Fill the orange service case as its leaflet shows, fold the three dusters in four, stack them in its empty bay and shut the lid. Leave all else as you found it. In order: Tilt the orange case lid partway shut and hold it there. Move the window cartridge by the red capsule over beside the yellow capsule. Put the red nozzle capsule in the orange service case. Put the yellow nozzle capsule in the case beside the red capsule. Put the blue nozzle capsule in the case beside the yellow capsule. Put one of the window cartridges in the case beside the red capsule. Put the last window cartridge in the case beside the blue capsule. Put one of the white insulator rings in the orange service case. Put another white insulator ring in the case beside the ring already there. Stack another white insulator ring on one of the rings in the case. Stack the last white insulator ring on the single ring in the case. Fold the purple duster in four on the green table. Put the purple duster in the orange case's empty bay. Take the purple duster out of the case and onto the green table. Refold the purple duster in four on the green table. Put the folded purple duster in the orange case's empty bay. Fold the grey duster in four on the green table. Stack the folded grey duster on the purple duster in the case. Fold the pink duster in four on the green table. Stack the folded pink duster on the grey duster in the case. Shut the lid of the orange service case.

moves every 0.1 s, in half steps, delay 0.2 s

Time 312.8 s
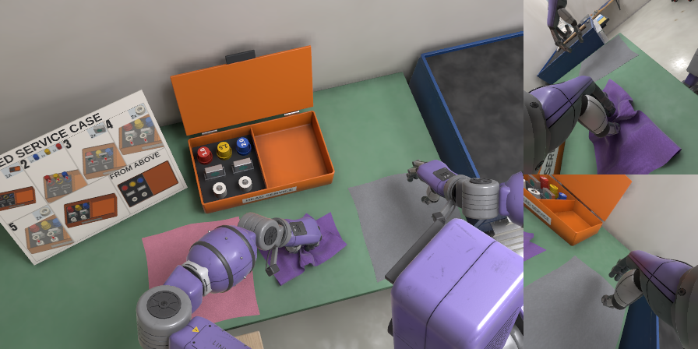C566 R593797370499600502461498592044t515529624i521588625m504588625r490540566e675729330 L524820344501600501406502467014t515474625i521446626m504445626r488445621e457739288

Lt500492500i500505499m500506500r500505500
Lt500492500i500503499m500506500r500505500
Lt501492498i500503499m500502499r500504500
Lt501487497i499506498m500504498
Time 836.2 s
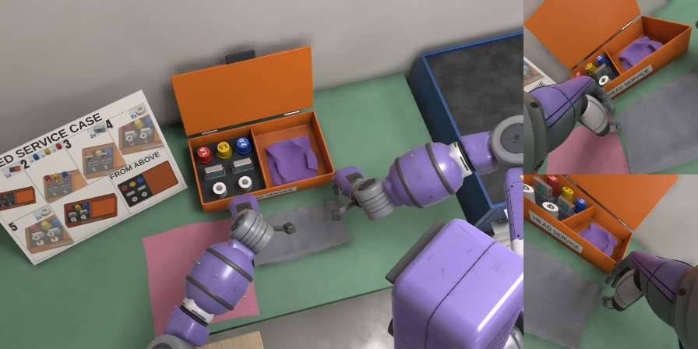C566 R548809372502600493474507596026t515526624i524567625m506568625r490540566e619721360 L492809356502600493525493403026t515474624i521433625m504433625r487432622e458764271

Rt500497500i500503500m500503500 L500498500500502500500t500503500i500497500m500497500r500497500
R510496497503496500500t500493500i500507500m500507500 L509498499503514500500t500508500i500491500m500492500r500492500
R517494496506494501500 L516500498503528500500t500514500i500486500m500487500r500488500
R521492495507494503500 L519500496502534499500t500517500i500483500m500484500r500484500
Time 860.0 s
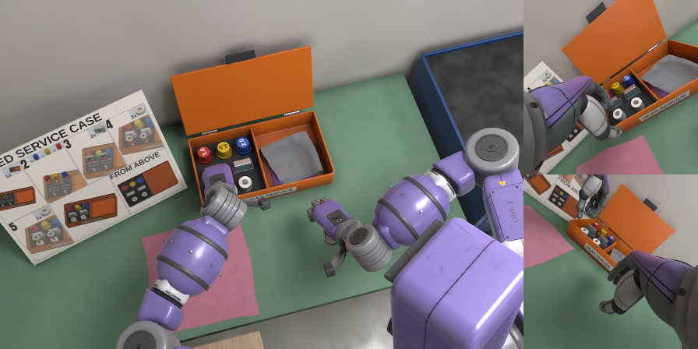C566 R530798347496600508455491589046t515517624i521578625m504577625r488578622e604735360 L475790365499600504524505403046t515484624i521422626m504422625r488422622e449742269

R433504481497508500500e426512482 L437508442497498500500
R435504480497510500500 L438508441
R435504480497510500500 L438508441
R436506482496508498500 L440512442
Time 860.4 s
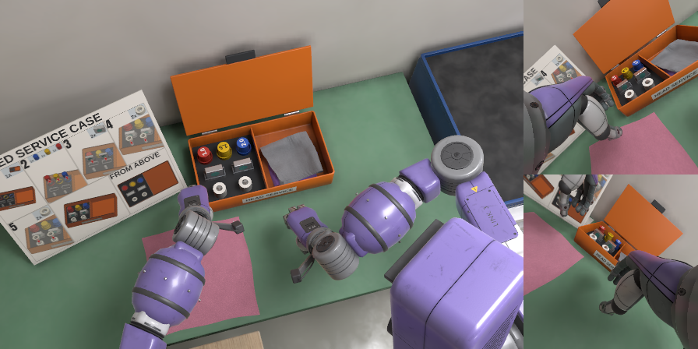C566 R514798343497600506462494592046t515516624i521577626m504577625r488578622e588737356 L460792352499600503525503403046t515484624i521422626m504422625r488422622e446739254

R437508483497508500500 L440516442497500500500
R437514483497508500500e445534463 L442522443
R440520484497508500500e451554459 L446530445
R444528486497510500500e457564452 L453542447499502498500
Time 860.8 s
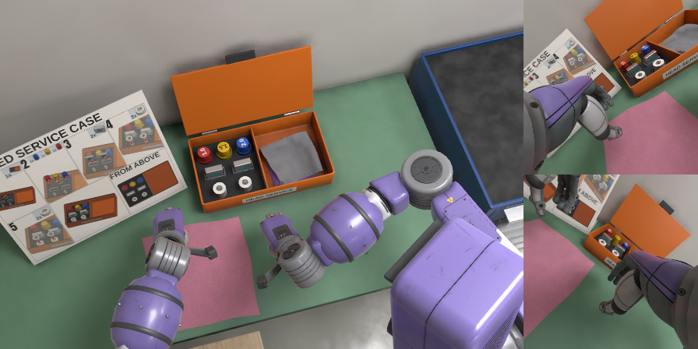C566 R502800339499600503467496594046t515516624i521577626m504577625r488578622e575742350 L449794341499600502525502403046t515484624i521422626m504422625r488422622e445736241

R446536489498510501500e459562448 L461556449
R449542490500508500500e460546450 L465562454500504500500
R451548490500508500500e461542449 L469568456498504501500
R464538494498508501500e472536456 L476552466
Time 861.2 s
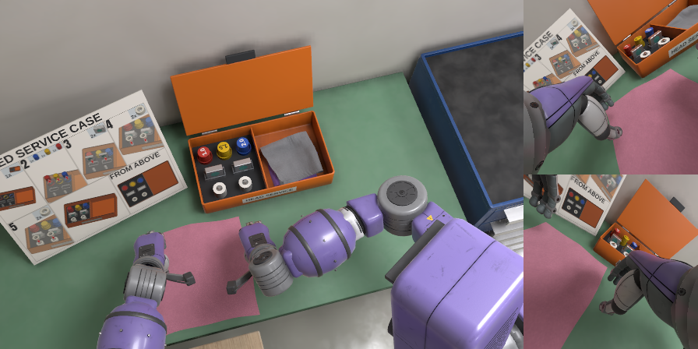C566 R490806337500600501474499596046t515516624i521577626m504577625r488578622e566754340 L440804330500600502524502403046t515484624i521422626m504422625r488422622e446735233

R482518498 L488524484
R496504501501500502500 L498504497
hold
hold
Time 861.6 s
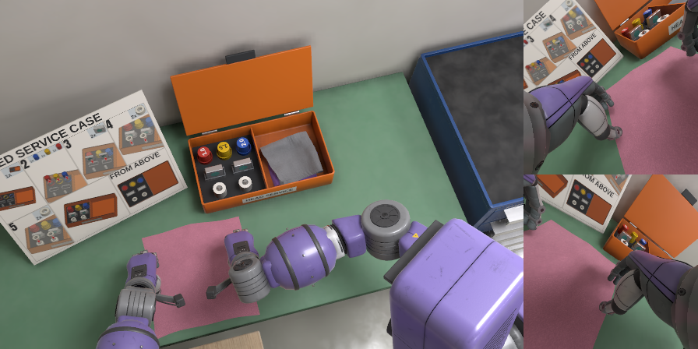C566 R484812335500600500478500597046t515516624i521577626m504577625r488578622e562758334 L436812324500600501523501403046t515484624i521422626m504422625r488422622e446735232

R500512500 L503514500
R502526499 L504526499
R502530499 L503530500
R500524500e503520490 L500524500
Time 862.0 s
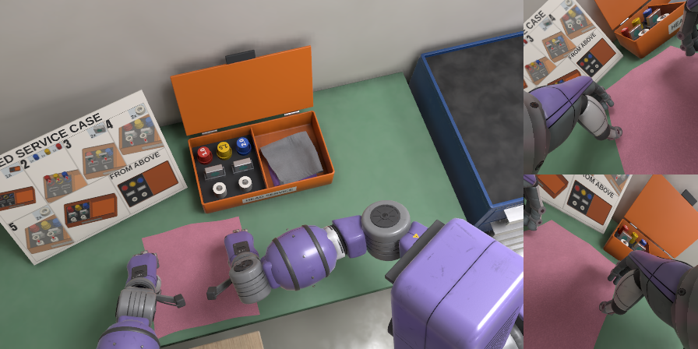C566 R484814335500600501477499597046t515516624i521577626m504577625r488578622e562759333 L436815324499600501522501403046t515484624i521422626m504422625r488422622e446736233

R499518498e503522490 L500518500
R500514500e503518490 L500514500
R500510500e503510493 L500508500
L500506500
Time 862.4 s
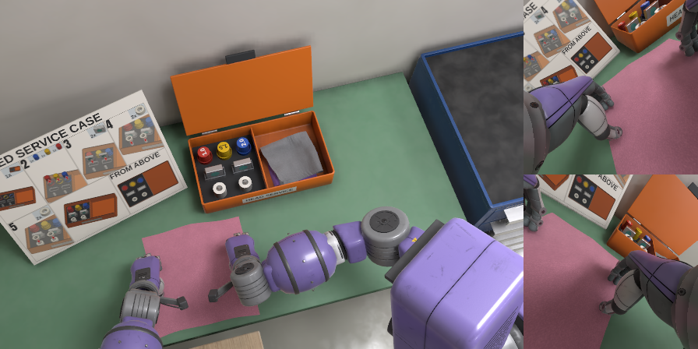C566 R484819335500600500477500597046t515516624i521577626m504577625r488578622e562763331 L436819324500600501523501403046t515484624i521422626m504422625r488422622e446738234

R500504500
hold
Rm500501500
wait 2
Rt500506500i500494500m500494500r500494500 Lt500493500i500506500m500505500r500506500
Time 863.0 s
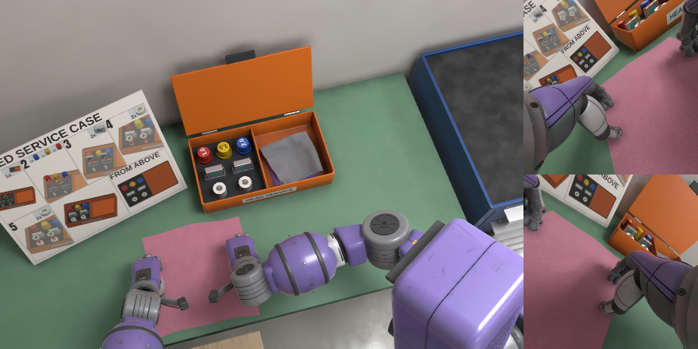C566 R484820335500600500477500597046t515516624i521577626m504577625r488578622e563764331 L436820324499600501523501403046t515484624i521422626m504423625r488422622e446738234

Rt500511500i500489500m500489500r500489500 Lt500488500i500511500m500511500r500511500
R500504500t500503500i500498500m500499500r500494500 Lt500496500i500502500m500501500r500505500
Rt501508499i500497499m500499500r500495500 Lt501492499i500503499m500501500r500504500
Rt501511498i500495499m500498499r500496500 Lt501489498i500505499m500502499r500504500
Ri500493499
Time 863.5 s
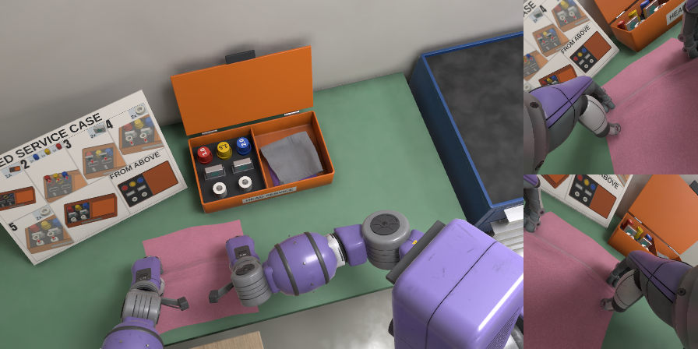C566 R484820335500600500477500597035t515522624i521571625m504572625r488570622e563764331 L436820324499600501523501403033t515477624i521429625m504428625r488430622e446738234

Rr500497500
Rt500504499i500497499m500497500r500497500 Lt500496499i500503499m500502500r500502500
Rt500503499 Li500503499m500502500r500502500
Ri500498500r500498500 Lt500498500m500502500r500502500
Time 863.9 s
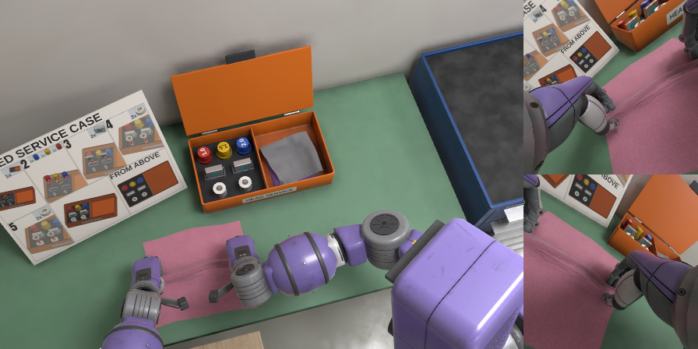C566 R484820335500600501477499597018t516533622i521565624m504568624r488565622e563764331 L436820324499600501523501403017t516466622i521434624m504432624r488435622e446738234

Rt500502500i500498500m500499500r500498500 Li500502500
Lt500498500m500501500r500501500
Rt500502500i500498500m500499500 Li500502500m500501500r500502500
Ri500498500m500498500r500499500 Lm500502500
Rr500498500 Lt500499500r500502500
hold
Rt500498501i500500501m500500501r500498500 Lt500501501i500500501m500500501
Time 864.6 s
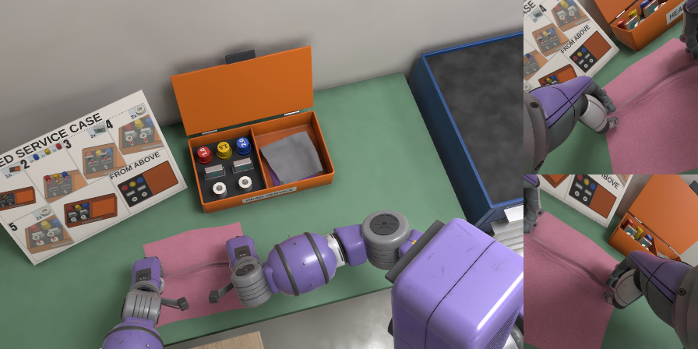C566 R484820335500600501477499597011t516537622i521561624m504564624r488561622e563764331 L436820324499600501523501403011t516463622i521438624m504436624r488439622e446738234

Rt500497502i500501501 Lt499503501i500499501r500501500
Rt499496502i500502501
Ri500501500r500499500 Lt499503501r500502500
Rm500499500r500498500 L500504500
Rt500502500i500498500m500498500 Lt500499500i500501500m500501500
Rt500506498i500496499m500497499 Lt500495499i500503500m500502500
Ri500496499
Rt500505498i500496499m500498499r500499500 Lt500495499i500503500m500502500r500501500
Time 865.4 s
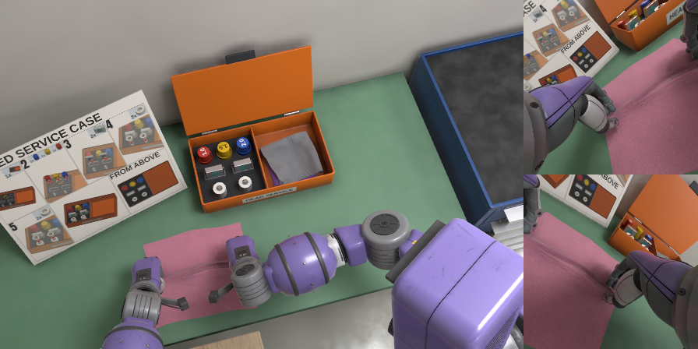C566 R484820335500600501477499597011t515535623i521561625m504562625r488558622e563764331 L436820324499600501523501403012t515464623i521439625m504437624r488441622e446738234

Rm500498500 Lt500496499i500503499m500502500
Lr500502500
Lt500496499i500503499m500502500
hold
Rt501503500
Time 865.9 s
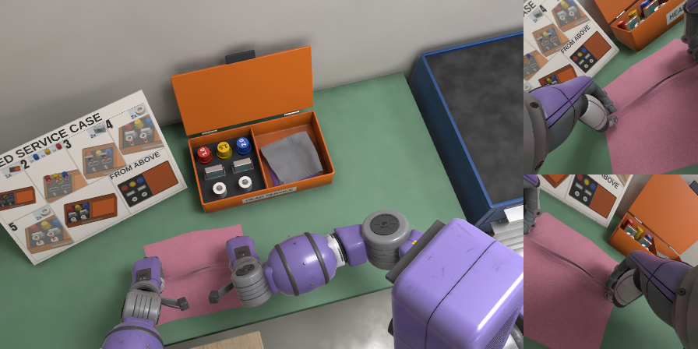C566 R484820335500600501477499597005t515539622i521558624m504559624r488557622e563764331 L436820324499600501523501403004t516460622i521442624m504440624r488443622e446738234

Lr500501500
Rr500499500
Rt501504499i500497499m500499500
hold
Rr500499500
Rm500499500
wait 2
Rt501508497i500494498m500497499 Lt501492497i500505498m500502499
Rt501509497i500493498 Lt501491497i500506498m500503499
Rt501509497
hold
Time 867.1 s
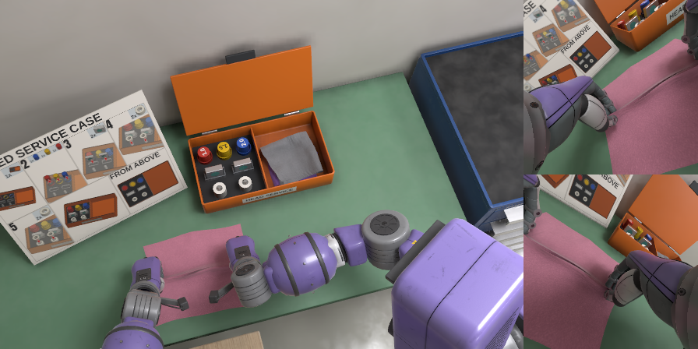C566 R484820335500600501477499597003t515540622i521558624m504558624r488555622e563764331 L436820324499600501523501403002t516459622i521442624m504441624r488444622e446738234

Rt502509497r500499500
Ri499493498m500498499
hold
Rm500497499 Lr500501500
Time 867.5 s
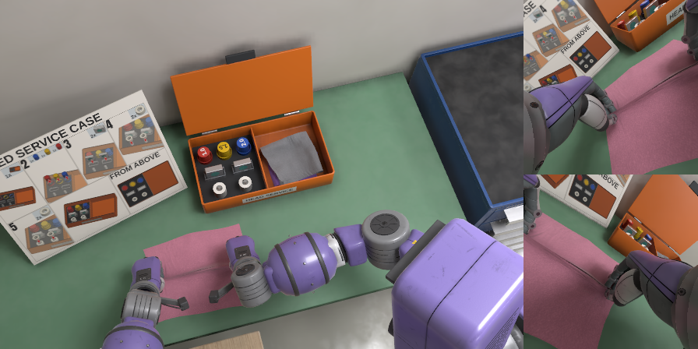C566 R484820335500600501477499597001t514542622i521558624m504558624r488555622e563764331 L436820324499600501523501403001t516458622i521443624m504442624r488444622e446738234

hold
hold
Ri500493498r500499500
Rt503509497 Lt501492497i500506499
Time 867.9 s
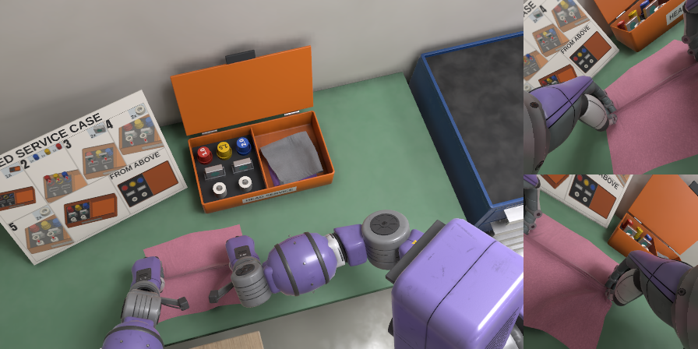C566 R484820335500600501477499597000t514542622i521556625m504557624r488554622e563764331 L436820324499600501523501403001t516458622i521443624m504442624r488445622e446738234

R500502500 L499502498
R500500500t503510496i499493497m500497499
R500498500i499492497 L499500498t500491497i499507498m500503500
R500496500 L498496501r500501500
R501494502 L498494501
R501492502 L498492501t501490496i500508497m500504499r500502500
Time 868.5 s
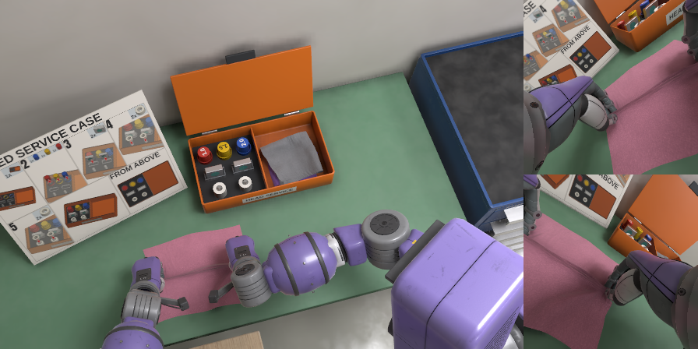C566 R484819335500600501477499597000t515543622i521557625m504557624r488553622e563764331 L436819324500600501523501403000t516458622i521443625m504442625r488445622e446738234

R500490500 L500488500
R500488500 L500486500
R500484500 L500484500
R500482500 L500482500
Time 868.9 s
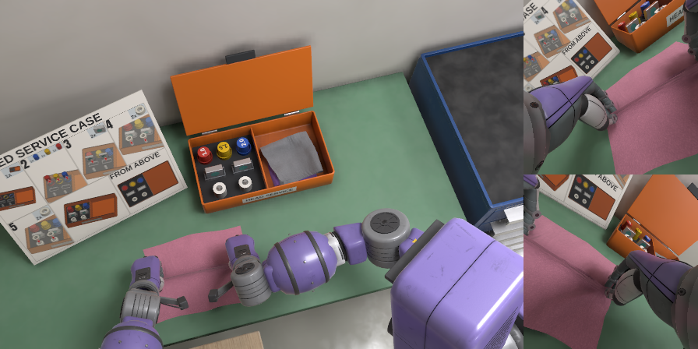C566 R484818335500600501477499597000t515543622i521557625m504556624r488553622e563763331 L436818324499600501523501403000t516458622i521443625m504443625r488446622e446737233

R500478500 L500478500t500489496
R500474500 L499474498
R500472500 L500472500
R502468499 L500468500i499509497m500504498
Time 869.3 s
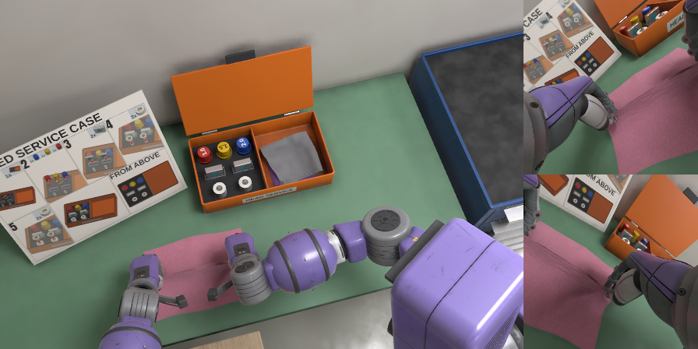C566 R484813335500600501477499597000t515543622i521557625m504556624r488553622e562761332 L436813324499600501523501403000t516458622i522443625m504443625r488446622e447735232

R500466500 L500466500
R500464500 L500464500
R500462500e495472513 L500462500
R500460500e493458517 L500460500r500501500
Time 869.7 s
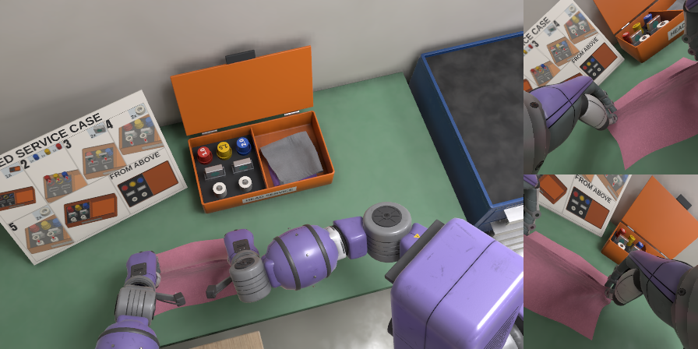C566 R484805335500600501477499597000t515543622i521557625m504556624r488553622e562759334 L436805324499600501523501403000t516458622i521443625m504443625r488446622e447733230

R501458502502500499500e496460515 L500458500502500499500
R502458503504500499500e498464514 L501458502504500499500
R506458505506500501500e500460517 L505458504508500501500
R510458507508498501500e505462518 L511458505510500503500
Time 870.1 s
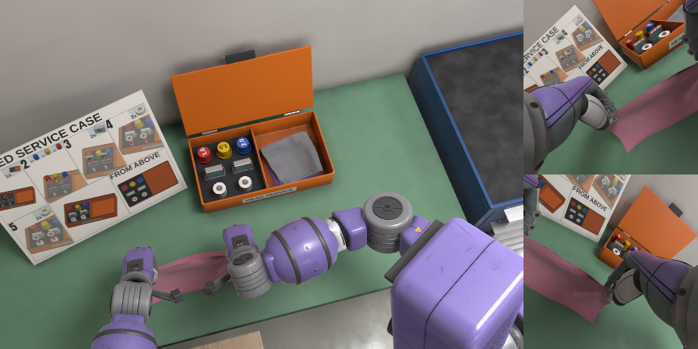C566 R484798335500600502477499597000t515543622i521557625m504556624r488553622e561751337 L436798324500600502523502403000t516458622i521443625m504443625r488447622e447731227

R514458510510498503500e510470517 L516458508510498503500
R518462512508498501500 L520462511508498501500
R523466515508500501500e518474522 L524466513508498501500
R527470518508500501500e520464525 L525468514508500501500
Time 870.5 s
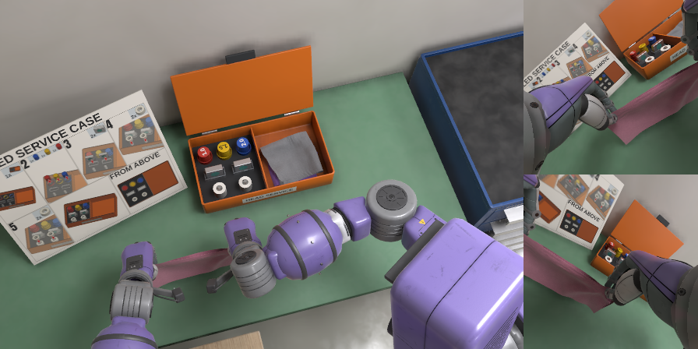C566 R486789337498600508476492597000t515543622i521557625m504556624r488553622e563744341 L439789326498600508523509403000t516458622i521443625m504443625r488447622e448729225

R521480512506500501500e515470518 L520480511507500503500
R509492506 L511492505
hold
hold
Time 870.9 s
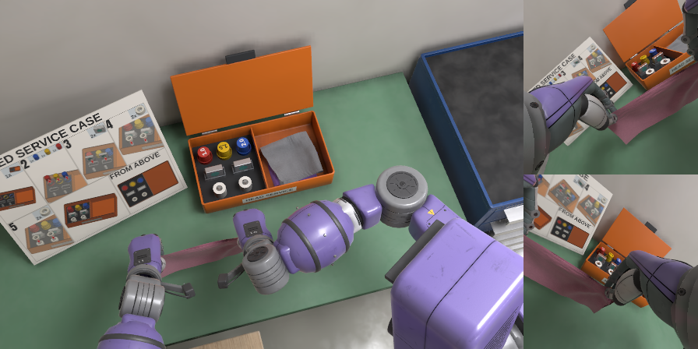C566 R491783340497599513476487596000t515543622i521557625m504556624r488553622e566739344 L443783328496599514524514404000t516458622i521443625m504443625r488447622e448728224

hold
hold
hold
hold
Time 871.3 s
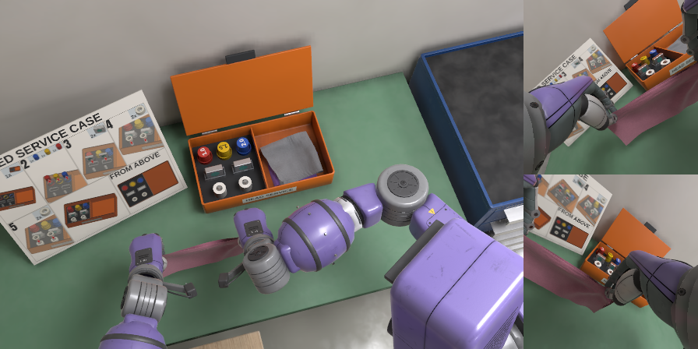C566 R491783340497599513476487596000t515543622i521557625m504556624r488553622e566739344 L443783328496599514524514404000t516458622i521443625m504443625r488447622e448728224

hold
hold
R500500500501500502500
hold
hold
